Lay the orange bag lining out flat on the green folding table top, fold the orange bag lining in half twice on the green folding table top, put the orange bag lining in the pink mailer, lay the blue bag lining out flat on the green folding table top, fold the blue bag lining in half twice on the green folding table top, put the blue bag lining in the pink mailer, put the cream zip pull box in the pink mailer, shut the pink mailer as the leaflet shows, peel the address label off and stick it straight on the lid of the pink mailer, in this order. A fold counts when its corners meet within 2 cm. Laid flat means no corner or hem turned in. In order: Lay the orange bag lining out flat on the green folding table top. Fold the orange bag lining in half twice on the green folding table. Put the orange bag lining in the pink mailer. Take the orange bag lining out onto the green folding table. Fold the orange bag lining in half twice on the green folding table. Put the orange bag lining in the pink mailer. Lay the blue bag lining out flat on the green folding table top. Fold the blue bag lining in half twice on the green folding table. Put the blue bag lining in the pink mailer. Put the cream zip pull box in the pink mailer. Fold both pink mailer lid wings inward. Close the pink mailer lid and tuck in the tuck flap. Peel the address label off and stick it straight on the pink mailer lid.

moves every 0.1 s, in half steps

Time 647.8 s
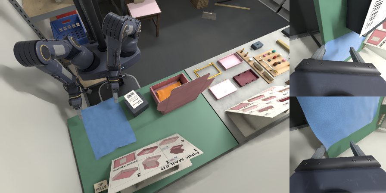C563 R392727330507578438536440429075e392605350 L444727357498573431533436431082e466609390

hold
R502498502
hold
R502498502500500500489 L501500504500500500489
R499502506 L499502506
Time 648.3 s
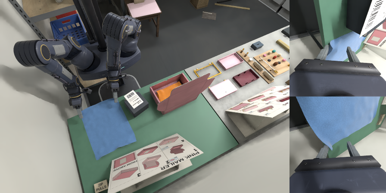C563 R392727330507578438536440429061e392605350 L445727357499573431533436431061e466609390

R497504510500500500489 L499506510500500500490
R494506511 L497506510
R496506512500500500490 L497506510500500500489
R496506512 L497506510
R496508512500500500489 L496508512500500500490
